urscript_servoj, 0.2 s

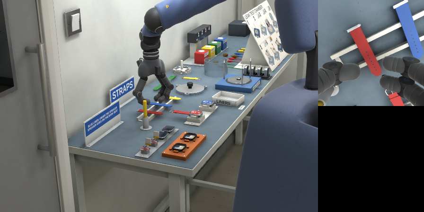R joints 136 7 -144 90 -44 45 -100, 843 -53 57, -1 0 -100, 0 -100 0, 28, tips 0 -26 159, 15 25 161, -15 24 160. Torso joints 445. Base. Camera -744 993 768, 77 -52 -36, -57 -82 -3
servoj([2.3713, 0.1269, -2.5069, 1.5776, -0.7680, 0.7875, -1.7490])
rq_move(208)
set_thumb([0.000, -0.026, 0.159])
set_index([0.015, 0.025, 0.161])
set_middle([-0.015, 0.024, 0.160])
set_torso([0.445])
set_base([0.000, 0.000, 0.0000])

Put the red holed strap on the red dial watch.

servoj([2.3456, 0.1087, -2.5147, 1.5503, -0.7501, 0.7764, -2.0654])
set_thumb([0.000, -0.027, 0.159])
set_index([0.015, 0.025, 0.160])
set_middle([-0.015, 0.025, 0.160])
